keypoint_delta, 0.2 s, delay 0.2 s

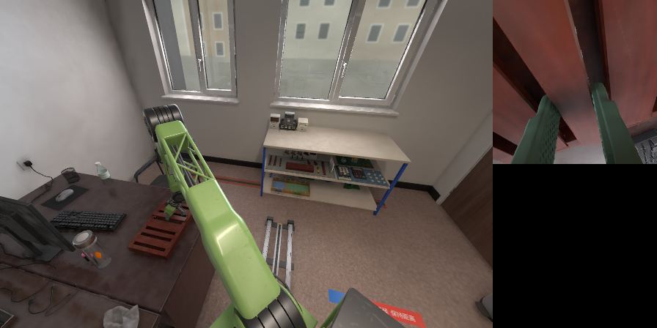R -483 939 744, -45 89 -2, -23 -14 -96, 31. Base. Camera 979, 0 58 81, 100 0 0

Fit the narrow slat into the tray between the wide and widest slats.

R503503501494497497499501514 B500500500
